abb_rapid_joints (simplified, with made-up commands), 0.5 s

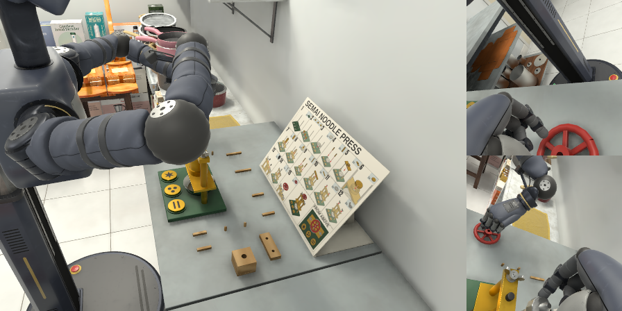R joints 118 43 -95 119 108 -57 12, 419 -41 304, 0 0 -100, 42 91 0, 13, tips 15 27 124, 15 64 125, 7 45 63, -10 42 56, -22 41 51. L joints 84 59 -102 101 120 -83 -107, 392 257 52, 0 0 -100, 80 61 0, 23, tips 15 -21 124, 15 -73 125, 6 -43 74, -10 -41 66, -21 -39 60. Torso joints 638. Base. Camera 224 -850 726, 29 76 -57, 94 -34 4
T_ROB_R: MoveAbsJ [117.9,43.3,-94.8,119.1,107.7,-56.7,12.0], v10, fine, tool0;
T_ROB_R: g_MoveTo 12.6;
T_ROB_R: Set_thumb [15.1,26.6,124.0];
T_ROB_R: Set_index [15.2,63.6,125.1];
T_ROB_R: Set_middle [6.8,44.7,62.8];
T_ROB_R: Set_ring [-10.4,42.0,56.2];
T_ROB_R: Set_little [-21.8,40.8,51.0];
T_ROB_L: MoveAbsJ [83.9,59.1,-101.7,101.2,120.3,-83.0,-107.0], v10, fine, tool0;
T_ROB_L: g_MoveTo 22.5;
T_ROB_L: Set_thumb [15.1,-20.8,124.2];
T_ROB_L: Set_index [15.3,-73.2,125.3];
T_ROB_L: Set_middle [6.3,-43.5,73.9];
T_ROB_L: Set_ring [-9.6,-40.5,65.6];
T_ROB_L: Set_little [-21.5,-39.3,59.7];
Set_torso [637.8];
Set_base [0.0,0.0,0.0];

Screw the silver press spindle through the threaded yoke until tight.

T_ROB_R: MoveAbsJ [117.3,42.8,-95.3,119.4,106.4,-56.1,12.8], v20, fine, tool0;
T_ROB_R: g_MoveTo 0.0;
T_ROB_R: Set_thumb [17.0,46.4,118.2];
T_ROB_R: Set_index [18.3,44.8,118.4];
T_ROB_R: Set_ring [-10.6,42.2,56.1];
T_ROB_R: Set_little [-21.2,40.4,51.2];
T_ROB_L: g_MoveTo 22.7;
T_ROB_L: Set_thumb [15.2,-20.6,124.3];
T_ROB_L: Set_index [15.3,-73.1,125.3];
T_ROB_L: Set_middle [6.3,-43.6,74.1];
T_ROB_L: Set_ring [-9.6,-40.5,65.2];
T_ROB_L: Set_little [-21.3,-39.4,58.9];
Set_base [-0.1,0.0,0.0];
